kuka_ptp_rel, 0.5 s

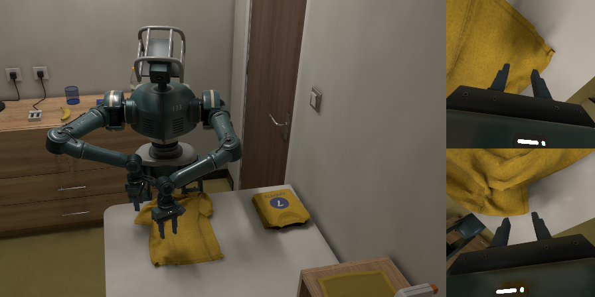R joints 92 36 -112 125 -101 70 11, 332 -106 874, 0 4 -100, 98 -19 -1, 44. L joints 87 11 -104 78 -98 74 -80, 516 20 872, 13 4 -99, 51 -86 4, 44. Torso joints 400. Base. Camera 1883 73 2077, -85 9 -51, 9 100 3

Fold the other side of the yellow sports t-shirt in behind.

R: PTP_REL {A1 -1.91, A2 -2.31, A3 -0.93, A4 -1.41, A5 -2.21, A6 0.43, A7 4.55}
R: GRIP(41.0)
L: PTP_REL {A1 -2.48, A2 -9.42, A3 -0.68, A4 -17.99, A5 -0.58, A6 -3.13, A7 -24.50}
L: GRIP(41.0)
